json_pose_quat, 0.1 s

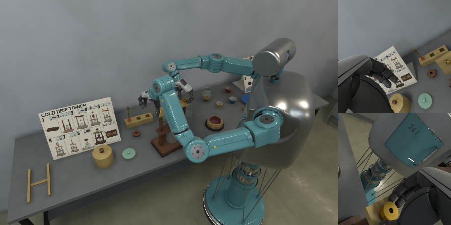R 473 -30 330, 0 0 -100, -99 16 0, 36, tips 15 21 125, 22 72 126, 4 72 125. L 561 257 448, 0 0 -100, -90 43 0, 74, tips 15 -2 124, 21 -91 126, 4 -91 125. Base. Camera 223 960 1104, 25 -71 -65, -94 -35 2
{"right": {"position": [0.473, -0.030, 0.330], "rotation": [0.001, -0.647, 0.763, 0.001], "gripper": 0.036, "thumb": [0.015, 0.021, 0.125], "index": [0.022, 0.072, 0.126], "middle": [0.004, 0.072, 0.125]}, "left": {"position": [0.561, 0.257, 0.448], "rotation": [0.003, 0.532, -0.847, 0.000], "gripper": 0.074, "thumb": [0.015, -0.002, 0.124], "index": [0.021, -0.091, 0.126], "middle": [0.004, -0.091, 0.125]}, "base": [0.000, 0.000, 0.000]}

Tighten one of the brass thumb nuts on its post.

{"right": {"rotation": [0.002, -0.646, 0.763, 0.000], "gripper": 0.029, "thumb": [0.015, 0.026, 0.125], "index": [0.021, 0.068, 0.126], "middle": [0.004, 0.068, 0.125]}, "left": {"gripper": 0.075}}
